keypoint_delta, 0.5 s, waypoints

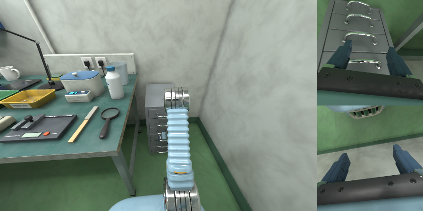R 338 221 -41, 0 100 0, -7 0 100, 94. L 44 717 538, -24 88 41, -97 -19 -16, 76. Camera 1082, 0 58 81, 100 0 0

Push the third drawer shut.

R500500500500500500500500500 L501447480486508471522516470
